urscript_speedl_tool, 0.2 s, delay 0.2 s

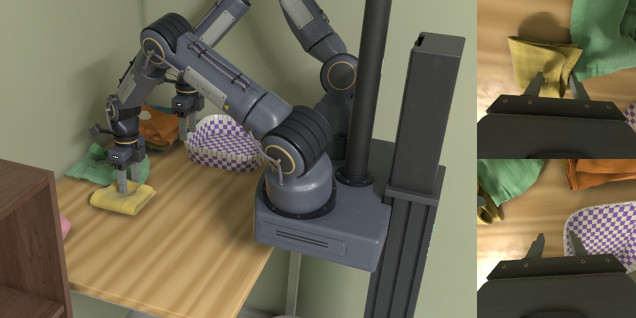R -121 749 1542, 0 100 0, 36 0 93, 49. L -266 823 1373, 0 100 0, 35 0 94, 54. Base. Camera 866, 1 48 88, 100 -3 0

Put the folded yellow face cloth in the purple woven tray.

speedl(in_tool([0.000, 0.000, 0.000, 0.00, 0.00, 0.00]), a=5) # right
rq_move(142) # right
speedl(in_tool([0.001, 0.054, 0.004, 0.00, 0.00, 0.00]), a=5) # left
rq_move(162) # left
set_base([0.000, 0.000, 0.00])
